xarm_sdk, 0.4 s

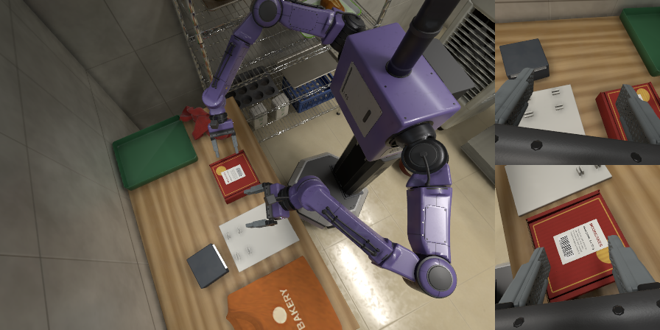R 578 -67 166, 5 74 -68, 100 -7 0, 67. L 552 211 298, 80 -18 -57, -21 -98 0, 94. Base. Camera 555 398 1083, -4 -39 -92, -96 27 -7
right.set_servo_cartesian([577.8, -67.1, 165.6, 179.9, -47.5, 86.0])
right.set_gripper_position(604)
left.set_servo_cartesian([552.1, 210.6, 298.4, 180.0, -55.0, -12.4])
left.set_gripper_position(848)
base.move(0.0, 0.0, 0.0)

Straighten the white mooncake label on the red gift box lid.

right.set_servo_cartesian([628.7, -161.1, 242.8, 179.0, -47.5, 59.0])
right.set_gripper_position(850)
left.set_servo_cartesian([553.1, 210.6, 297.9, 180.0, -55.0, -12.4])
